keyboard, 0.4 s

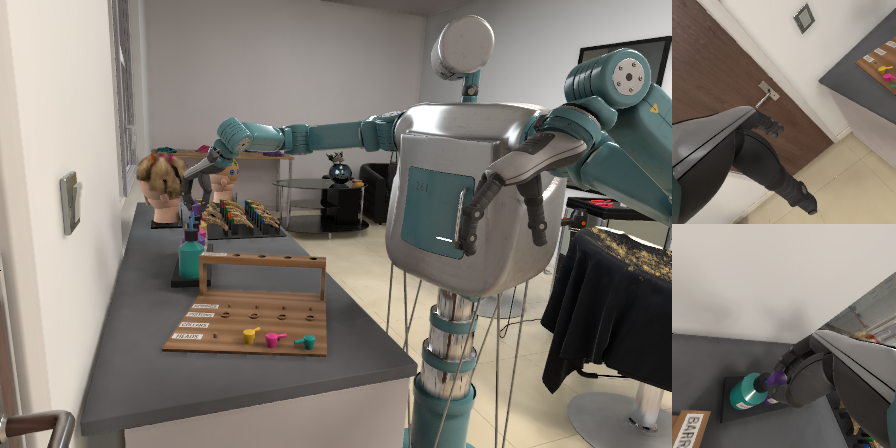R -357 254 1152, -2 100 -2, -91 -1 41, 17, tips 15 31 124, 24 64 125, 6 63 125. L 219 138 530, 0 100 0, 93 0 36, 96, tips 15 12 123, 21 -106 124, 4 -106 125. Base. Camera 476, 1 24 97, 100 -6 0

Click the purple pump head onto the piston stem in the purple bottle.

R> a33 r23 w76 e15 x15
